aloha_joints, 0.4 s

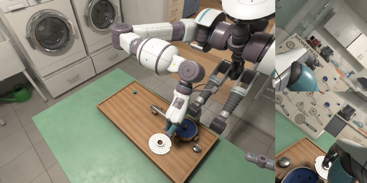R joints 131 35 -88 125 57 -86 84, 658 30 82, 4 2 -100, 99 14 5, 24, tips 24 27 133, 25 89 135, 9 54 92. L joints 65 32 14 122 56 -69 75, 758 310 276, 49 -85 -19, -87 -49 -7, 119, tips 21 13 152, 30 -130 154, 6 -130 154. Torso joints 288. Camera 1011 208 701, -46 -52 -71, -72 70 -5
[1.130, 0.553, 0.247, 2.131, 0.973, -1.212, 1.313, 1.00, 0.021, 0.013, 0.152, 0.030, -0.130, 0.154, 0.006, -0.130, 0.154, 2.286, 0.603, -1.538, 2.190, 0.995, -1.503, 1.464, 0.20, 0.024, 0.027, 0.133, 0.025, 0.089, 0.135, 0.009, 0.054, 0.092, 0.288]

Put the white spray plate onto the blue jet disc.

[1.128, 0.552, 0.248, 2.131, 0.974, -1.211, 1.312, 1.00, 0.021, 0.013, 0.152, 0.030, -0.130, 0.154, 0.006, -0.130, 0.154, 2.313, 0.490, -1.586, 2.088, 1.018, -1.784, 1.859, 0.20, 0.024, 0.027, 0.133, 0.024, 0.089, 0.135, 0.009, 0.054, 0.093, 0.288]
